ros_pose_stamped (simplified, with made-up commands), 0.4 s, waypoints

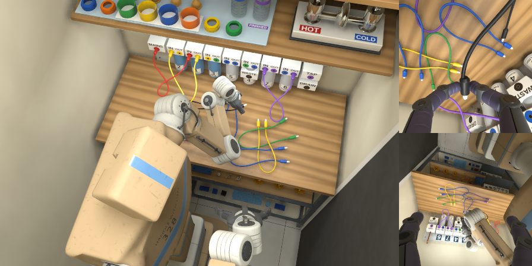R 298 37 536, -10 47 -87, -98 -21 0, 126, tips 0 -74 146, 0 74 147. L 199 566 205, 26 24 -94, -57 82 6, 9, tips 0 12 145, 0 -14 145. Base. Camera 300 -236 1622, -16 41 -90, 97 24 -6
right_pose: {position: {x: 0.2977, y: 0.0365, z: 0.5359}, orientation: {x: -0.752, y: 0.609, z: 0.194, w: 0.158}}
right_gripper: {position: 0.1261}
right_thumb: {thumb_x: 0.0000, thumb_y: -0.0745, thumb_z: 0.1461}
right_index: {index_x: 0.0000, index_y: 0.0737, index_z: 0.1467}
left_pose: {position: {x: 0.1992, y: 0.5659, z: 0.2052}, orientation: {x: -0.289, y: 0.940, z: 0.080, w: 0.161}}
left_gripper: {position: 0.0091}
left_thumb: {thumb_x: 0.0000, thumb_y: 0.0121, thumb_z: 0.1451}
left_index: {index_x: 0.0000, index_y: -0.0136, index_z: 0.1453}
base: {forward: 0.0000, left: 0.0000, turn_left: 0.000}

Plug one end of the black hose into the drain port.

right_pose: {position: {x: 0.2972, y: 0.0372, z: 0.5360}, orientation: {x: -0.751, y: 0.613, z: 0.191, w: 0.155}}
right_thumb: {thumb_x: 0.0000, thumb_y: -0.0744, thumb_z: 0.1461}
left_pose: {position: {x: 0.2993, y: 0.5207, z: 0.1760}, orientation: {x: -0.379, y: 0.914, z: 0.036, w: 0.141}}
left_gripper: {position: 0.0000}
left_thumb: {thumb_x: 0.0000, thumb_y: -0.0107, thumb_z: 0.1328}
left_index: {index_x: 0.0000, index_y: 0.0192, index_z: 0.1263}
base: {forward: -0.0004, left: 0.0000, turn_left: 0.000}
